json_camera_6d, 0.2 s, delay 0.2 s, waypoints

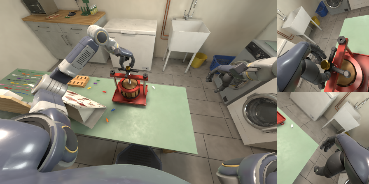R 357 -35 440, 0 59 81, -2 -81 59, 51, tips 15 14 125, 23 80 126, 7 80 126, -10 40 66, -22 39 60. L -68 -160 584, 0 59 81, -80 49 -36, 38, tips 15 -20 124, 23 -73 125, 6 -74 126, -10 -40 66, -21 -39 60. Base. Camera 1470, 0 -58 -81
{"right": {"position": [0.357, -0.035, 0.440], "rotation": [-1.000, 0.020, -0.012, -0.023, -0.808, 0.589], "gripper": 0.051, "thumb": [0.015, 0.014, 0.125], "index": [0.023, 0.080, 0.126], "middle": [0.007, 0.080, 0.126], "ring": [-0.010, 0.040, 0.066], "little": [-0.022, 0.039, 0.060]}, "left": {"position": [-0.068, -0.160, 0.584], "rotation": [0.603, 0.644, -0.471, -0.798, 0.487, -0.356], "gripper": 0.038, "thumb": [0.015, -0.020, 0.124], "index": [0.023, -0.073, 0.125], "middle": [0.006, -0.074, 0.126], "ring": [-0.010, -0.040, 0.066], "little": [-0.021, -0.039, 0.060]}, "base": [0.000, 0.000, 0.000]}

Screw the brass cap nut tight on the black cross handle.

{"right": {"position": [0.357, -0.035, 0.440], "rotation": [-1.000, 0.020, -0.012, -0.023, -0.808, 0.589], "gripper": 0.051, "thumb": [0.015, 0.014, 0.125], "index": [0.023, 0.080, 0.126], "middle": [0.007, 0.080, 0.126], "ring": [-0.010, 0.040, 0.065], "little": [-0.021, 0.039, 0.058]}, "left": {"position": [-0.067, -0.160, 0.584], "rotation": [0.778, 0.506, -0.372, -0.628, 0.628, -0.460], "gripper": 0.038, "thumb": [0.015, -0.021, 0.124], "index": [0.023, -0.074, 0.125], "middle": [0.006, -0.074, 0.126], "ring": [-0.010, -0.040, 0.066], "little": [-0.021, -0.039, 0.060]}, "base": [0.000, 0.000, 0.001]}
